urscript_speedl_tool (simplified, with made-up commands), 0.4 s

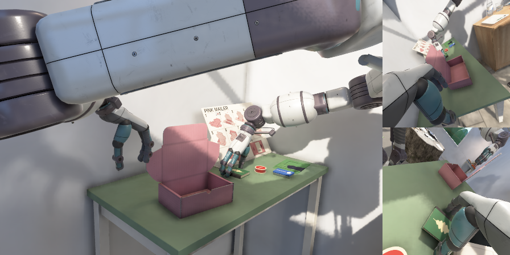R 200 446 1243, -16 98 14, -64 1 -77, 103, tips 21 -4 154, 30 119 155, 6 120 155. L -162 277 827, 0 100 0, -62 0 -79, 70, tips 21 -13 153, 30 -103 155, 6 -104 155. Base. Camera 1267, 1 21 98, 100 -3 0

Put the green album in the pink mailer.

right: speedl(in_tool([0.000, 0.000, 0.000, 0.00, 0.00, 0.00]), a=5)
right: rq_move(77)
right: set_thumb([0.000, 0.024, 0.000])
right: set_index([0.000, -0.029, 0.000])
right: set_middle([0.000, -0.031, 0.000])
left: speedl(in_tool([0.000, 0.000, 0.000, 0.00, 0.00, 0.00]), a=5)
left: rq_move(104)
left: set_thumb([0.000, 0.000, 0.000])
left: set_index([0.000, 0.000, 0.000])
left: set_middle([0.000, 0.000, 0.000])
set_base([0.000, 0.000, 0.000])
